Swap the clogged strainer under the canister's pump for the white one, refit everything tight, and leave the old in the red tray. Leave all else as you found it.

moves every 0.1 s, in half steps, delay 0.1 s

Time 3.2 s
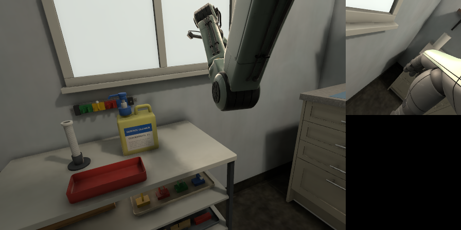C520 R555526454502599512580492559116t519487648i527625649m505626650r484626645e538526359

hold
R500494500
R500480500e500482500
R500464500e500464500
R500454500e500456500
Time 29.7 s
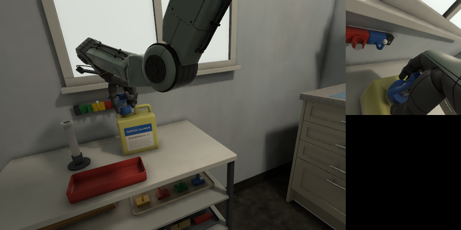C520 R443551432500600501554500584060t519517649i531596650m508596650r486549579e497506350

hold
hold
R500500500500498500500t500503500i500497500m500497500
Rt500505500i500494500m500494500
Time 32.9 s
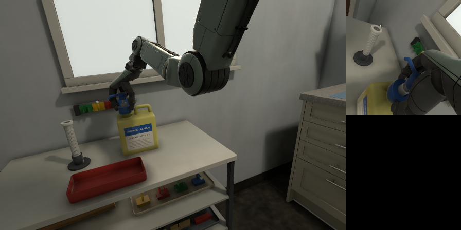C520 R443550432500600500407500537051t520521649i531590650m509590650r486550568e517513354

R501500498500550500500t500495500i499507500m500505500r500499503
R501500498500560500500t500497500i499505500r500499506
R500498500500566500500i500502500r500498507
R498498499502566501500r500499507
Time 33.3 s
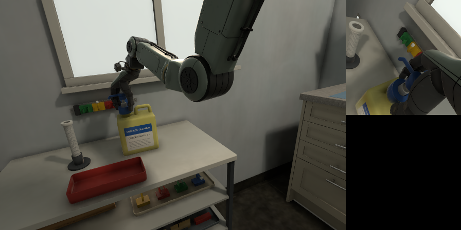C520 R443550432500600500425501566060t519517649i531596650m509595650r486549571e518515348

R498500499502564501500r500500506
R500500500501566498500r500500504
R500500500501568498500
R498500499501568498500
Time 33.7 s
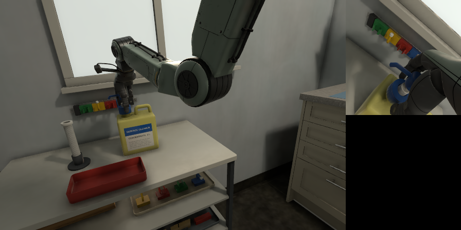C520 R443550432500600500472500596060t519517649i531595650m509595650r487548579e513515344

R498500499501570498500
R497498501500576500500
R497500501498574499500
R498500499499566497500
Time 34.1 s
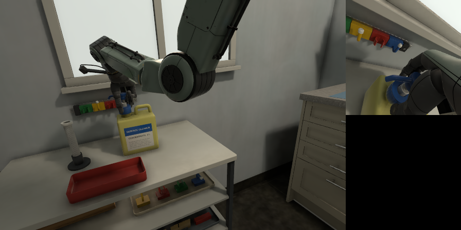C520 R443550432499600500520500598060t519517649i531595650m509595650r487548579e505512346

R500498500499552497500
R500498500501528498500
hold
hold
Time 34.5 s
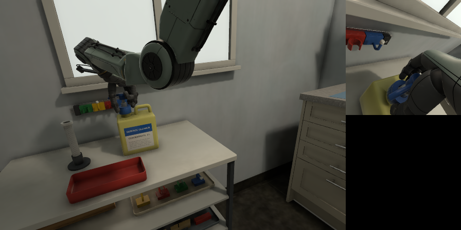C520 R443550432500600501555500584060t519517649i531595650m509595650r487548579e497506350

hold
Rt500503500i500497500m500497500
R500500500498498499500t500505500i500494500m500494500
R500500500498496499500t500505500
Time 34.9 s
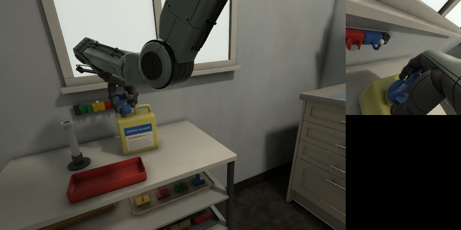C520 R443550432500600500554499584057t519518649i531594650m509594650r487548579e496506350

R500500500500494500500t500504500i500494500m500494500
R500500500500492500500t500499500i500494500m500494500
R502500501500488500500i500497500m500499500
R500500500499468502500t500506499i499497499m500498499r500500499
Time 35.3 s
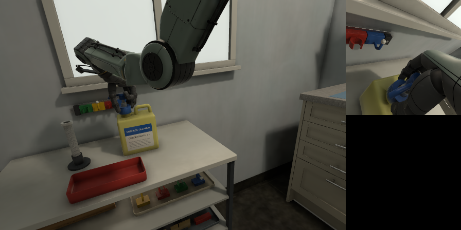C520 R443550432501600500551500586049t520520649i531588651m509588651r487548579e497506350

R499500497499448502500t500514498i499496499m499496498r500500497
R501500498500434500500t501518497i499493498m499493497r500500496
R503500499500428500500t501515498m500493498r500500496
R502498501499428502500t500516497i499491498m500492498r500500497
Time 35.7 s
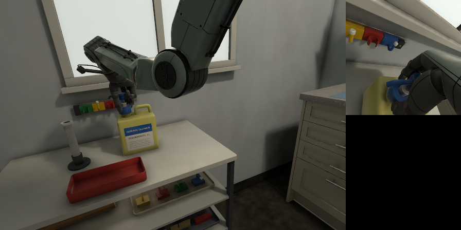C520 R443550432501600499518500598047t520522648i531588650m508588650r487548577e505511346

R502498501499430502500r500500497
R502498501501432503500r500501497
R502498501501434503500
R502498501499436502500t499515498r500501497
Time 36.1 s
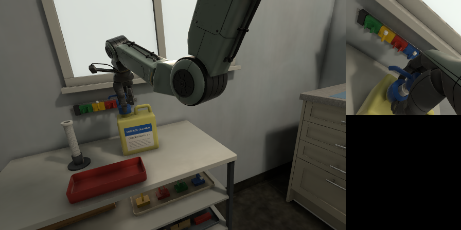C520 R443550432501600500465501594046t520523648i531588650m508588650r487549572e514515344

R502498501497436501500
R502498501499434502500r500501497
R502498501499434502500
R502498501499438502500
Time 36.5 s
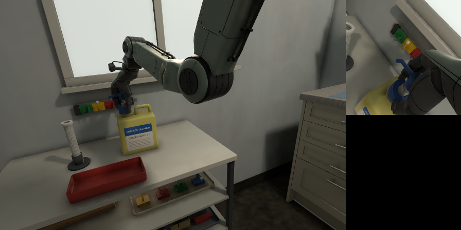C520 R443550432500600500421500561046t520523649i531588650m508588650r486550569e518514350

R502498501497446501500t499515497r500501499
R502498501498468499500
hold
hold
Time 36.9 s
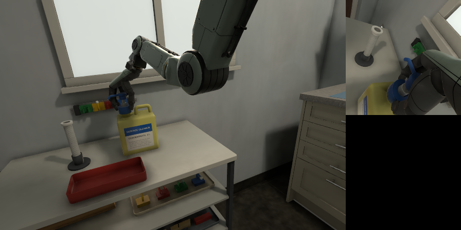C520 R443550432500600500406500533046t520523649i531588650m508588650r486551567e517512355

Rt499511498i499493499m500493498
R502500501500502500500t500504500i500498500m500498500
R502500501500506500500t500499500i500501500m500501500
R502498501500508500500
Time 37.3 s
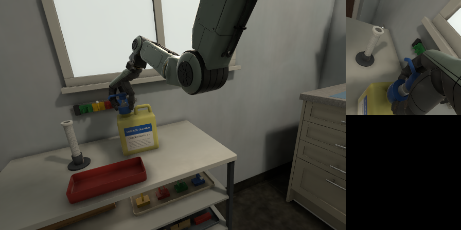C520 R443550432500600500406500533047t520522649i531588650m508588650r486551567e517512355

R502500501498508499500t500499500i500501500
R500500500498512499500t500499500m500500499
R500500500500530500500t500497500i500502500m500502500
R502500501500550500500t500495500i499506500m500506500r500499503
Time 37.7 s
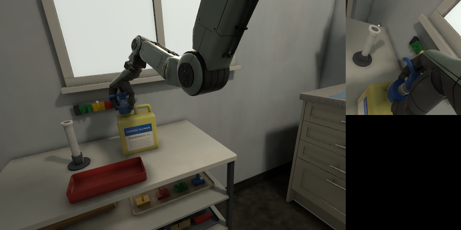C520 R443550432500600499408501540050t519521649i531590650m508590650r486551567e517512354

R501500498500562500500t500497500r500497507
R499498497502566501500i500503500m500503500r500497508
R499500497501566498500r500499507
R497500501501564498500r500500505
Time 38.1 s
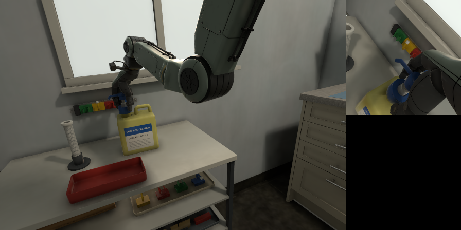C520 R443550431500600499439501579060t519517649i531595650m508595650r487548575e517516346

R497502501501566498500
R500502500501568498500r500500502
R500500500501568498500
R498500499501570498500
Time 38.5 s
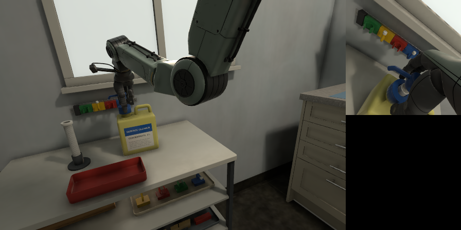C520 R443550432500600499478501598060t519517649i531595650m508595650r487548579e513515344

R499500497501574498500
R498500499501574498500
R500500500499566497500
R500498500499552497500
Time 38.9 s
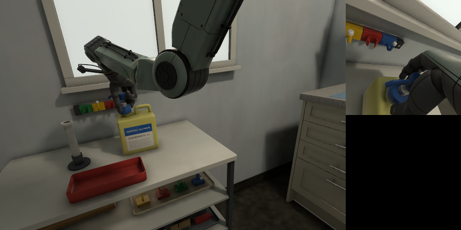C520 R443550432499600500539500592060t519517649i531595650m508595650r487548580e500508349

R500498500499528497500
hold
hold
Rt500501500i500499500m500499500
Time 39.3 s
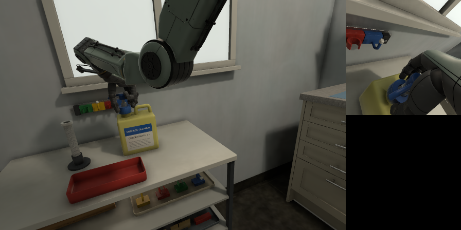C520 R443550432500600499555500584060t519517649i531595650m508595650r487548580e496505351

R500500500500498500500t500504500i500496500m500496500
R500500500500496500500t500505500i500495500m500495500
R500500500500494500500t500505500i500495500m500495500
R500500500500492500500t500499500i500494500m500495500
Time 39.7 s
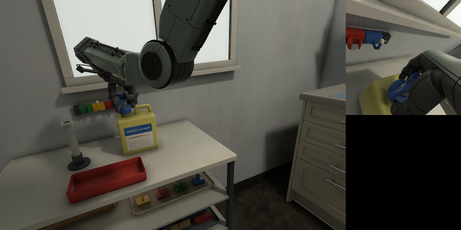C520 R443550432500600499553500585053t519520649i531592650m508592650r487548580e497506351

R500500500500488500500t500499500i500494500m500495500
R500500500500468500500t500501500i500499500m500499500
R500500500500448500500t500508499i499497499m500498499r500500499
R501500498499436502500t501514498i499495498m500496498r500500496
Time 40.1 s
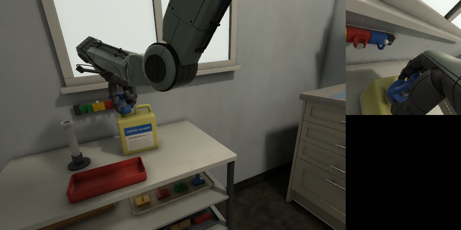C520 R443550432501600499536501593050t519520649i531588650m508588650r487548580e502510348

R501500498501430503500t501516498i499492499m500494498
R500500500502428501500t500514498i499492499r500500496
R500498500500430500500t500514498i499490499m500492499r500500497
R500500500499432502500m500492498r500500497
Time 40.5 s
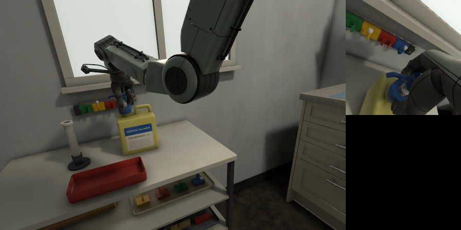C520 R443550432501600500491500600047t520523649i531588650m508588649r487548575e510514345

R500500500499432502500r500501497
R503500499499434502500r500501497
R503500499499434502500
R501500498499436502500r500501497
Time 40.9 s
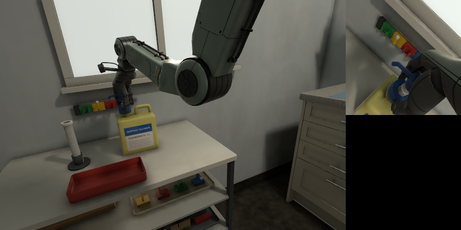C520 R443550432501600500443500582046t520522649i531588650m508587650r487549571e516516346

R503500499499436502500
R503500499499438502500
R503500499498446499500r500502499
R502500501498468499500
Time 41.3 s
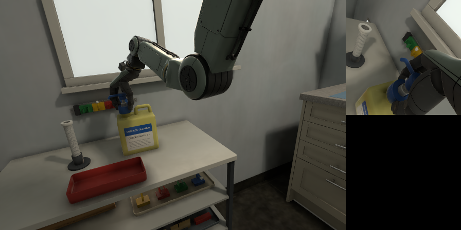C520 R443550432500600501411499546046t520522649i531588650m508587650r486550568e518514352

hold
hold
Rt499511499i500493499m500495499
R503500499500502500500t500504500i500498500m500498500
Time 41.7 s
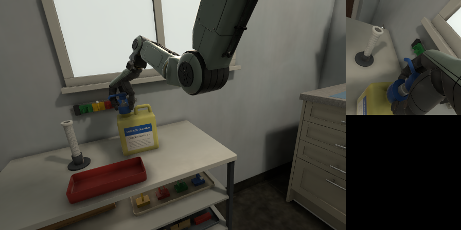C520 R443550432500600500406500533046t520522649i531588650m508587650r486552568e517512355

R503500499500504500500t500499500i500501500m500501500
hold
R501500498498504499500t500499500i499500500
R500500500498508499500t500499500i499500500m500500499
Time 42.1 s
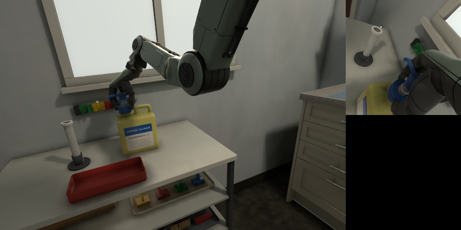C520 R443550432500600500406500535050t520521649i531590651m508589650r486552568e517512354

R500500500499520502500t500497500i500502500m500502500
R502500501497532501500t500494500i500507500m500507500r500498503
R503500499494544504500i500507499r500497507
R502500501491552507500t500498500i500503499m500504500r500497508
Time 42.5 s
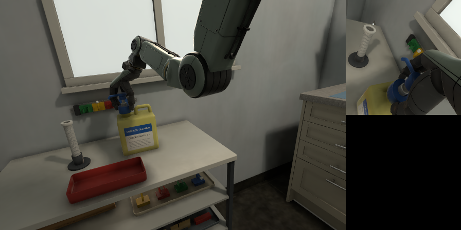C520 R443550432499600498415500552059t520517649i531595651m508594650r487551570e518514351

R502502501488556511500r500499507
R504502501487558512500r500500505
R504502501488558517500r500500503
R504502499489556519500
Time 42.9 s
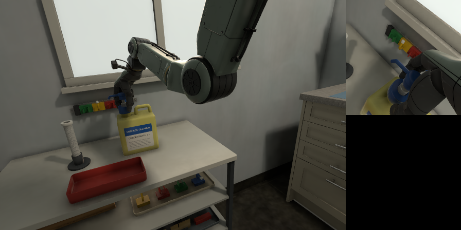C520 R443550432490599492440500580062t520516649i531596650m508596650r487549578e519516347

R504500499492554523500
R505502498494554523500
R503502497495554521500
R504502495497554520500
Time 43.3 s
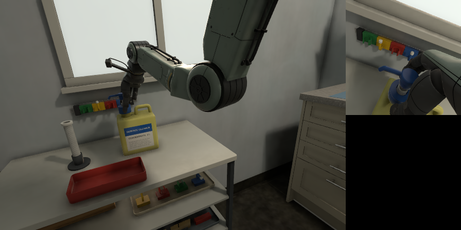C520 R444550431468595495483500599062t520516649i531596650m508596650r487549579e523519339

R504502495500554519500
R502502494502552518500
R499502496504550514500
R499502496503548510500
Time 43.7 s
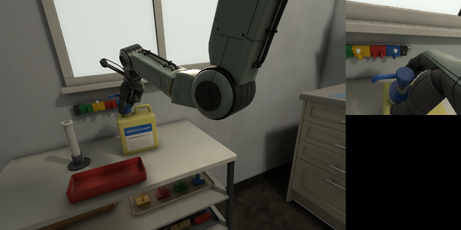C520 R444550431456589511523500597062t520516649i531596650m508596650r487549579e523520333

R499502497502544507500
R499502497501536504500
R499502497501524503500
R501500498500516500500
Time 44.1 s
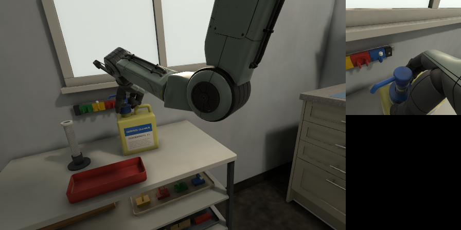C520 R444550431456587524549500587062t520516649i531596650m508596650r487549579e521520333

hold
hold
hold
R499500502500498500500t500504500i500497500m500496500
